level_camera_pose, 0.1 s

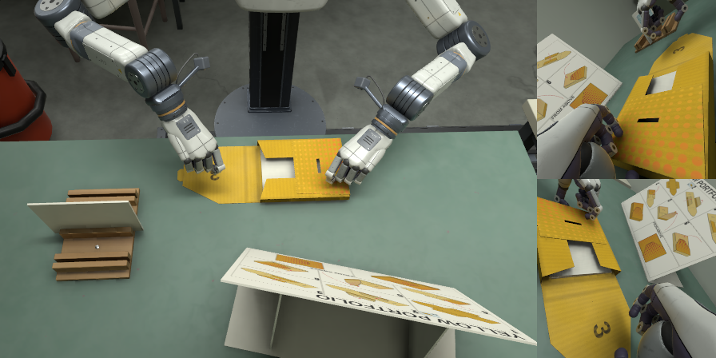R -112 777 495, 0 100 -1, 69 -1 -72, 26, tips 16 18 108, 16 76 109, 6 44 73, -10 41 66, -21 39 59. L 187 818 490, -20 96 -18, 70 27 66, 30, tips 16 -16 107, 16 -78 107, 6 -44 74, -10 -40 66, -22 -39 60. Camera 832, 3 86 51, 100 -3 0
R472694374500600499569499428026t500500500i500500500m500500500r500500500l500500500 L547704372480596482570527566030t500500500i500500500m500500500r500500500l500500500

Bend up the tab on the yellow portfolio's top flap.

R469695373500600499580499440029t500498499i499502499m500500501 L547705372480596482570527566030i499499500
